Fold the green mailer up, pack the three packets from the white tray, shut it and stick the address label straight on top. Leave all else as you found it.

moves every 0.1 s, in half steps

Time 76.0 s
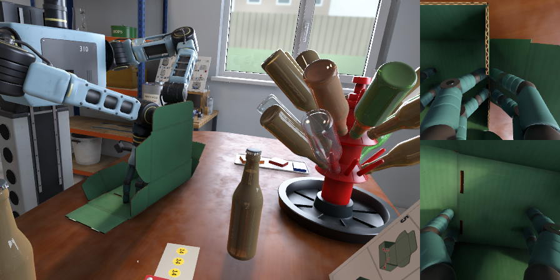C517 R460592429500600500530500596107t518438631i519562631m481562631r481438631e404511383 L475584470500600500546500589000t519504630i519489632m481491631r481507630e475488534

Ri500498502 Lt499490496i500508497m500505496r500490494
Li500511496m500508495r500489493
Rr500502501 Lt500492495i500514494m500511495r500488493
L499500498499500498500
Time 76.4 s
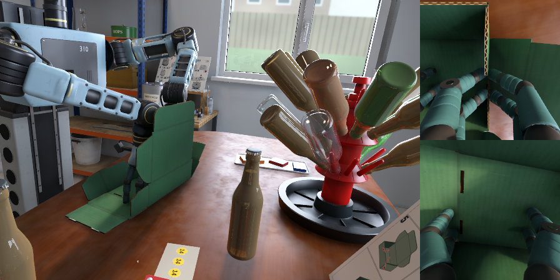C517 R460592429500600500530500596108t518438631i519562632m481562631r481438631e404511383 L475584470500600500546500589000t518503629i519489632m481491630r481505628e475488534

L500506496497506495500
Ri500498500 L504512491494512489500
L504518487495514487500t501502500i500506498m500506500r500499501
L506524486495514487500t501503500i500508498m500508501r500499502
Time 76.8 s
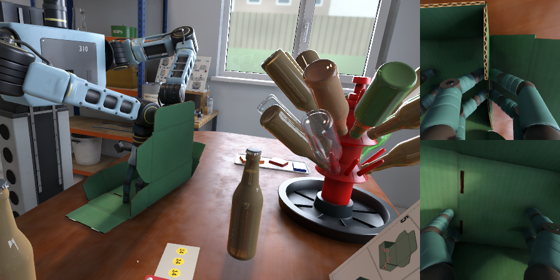C517 R460592429500600500530500596108t518438631i519562631m481562631r481438631e404511383 L475585468505600497551500586000t518505629i519490632m481491631r481506629e475488534

Rt501501500 L505528484497510490500i500510497e504522487
Rm500498500 L504528487496508493500t501499500i500511497m500509500r500496501e506530495
L501526488t501495499i500510497m500510497r500492498e507534496
L499528489t500491498m500509495r500488495e506532495
